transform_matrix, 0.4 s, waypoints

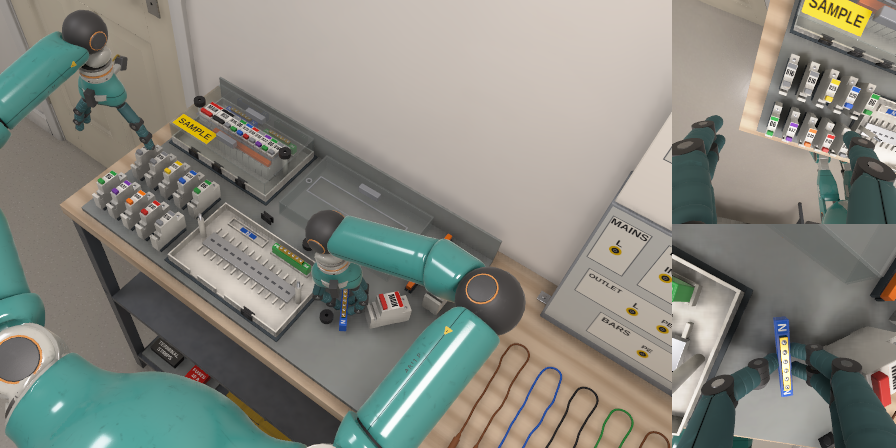R 468 -128 38, 5 -17 -98, 26 -95 18, 7, tips 0 -12 144, 12 12 146, -12 12 145. L 576 400 188, 0 0 -100, 0 -100 0, 126, tips 0 75 145, 12 -74 147, -12 -74 147. Base. Camera -137 -274 1126, 57 17 -80, 35 -93 6
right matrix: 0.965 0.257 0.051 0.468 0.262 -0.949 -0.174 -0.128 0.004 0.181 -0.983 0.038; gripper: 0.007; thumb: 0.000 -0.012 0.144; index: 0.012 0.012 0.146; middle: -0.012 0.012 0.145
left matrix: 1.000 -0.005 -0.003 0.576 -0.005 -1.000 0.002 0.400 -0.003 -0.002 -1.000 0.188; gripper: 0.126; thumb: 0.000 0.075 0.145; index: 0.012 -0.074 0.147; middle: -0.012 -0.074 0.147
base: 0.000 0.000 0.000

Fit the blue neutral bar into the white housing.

right matrix: 0.965 0.257 0.052 0.470 0.262 -0.949 -0.174 -0.125 0.004 0.181 -0.983 0.070; gripper: 0.000; thumb: 0.000 0.024 0.117; index: 0.012 -0.020 0.128; middle: -0.012 -0.018 0.129
